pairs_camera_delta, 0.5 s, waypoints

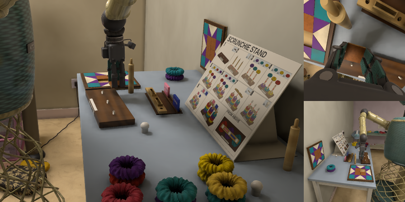R -135 -81 1316, 0 91 41, 32 39 -87, 49. Base. Camera 474, 3 -93 -36

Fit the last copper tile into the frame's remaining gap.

position x=-57 y=-45 z=+126 rotation rx=+1.7 ry=+2.1 rz=+0.1 grip=-4 | base forward=+0 left=+0 turn_left=+0.0
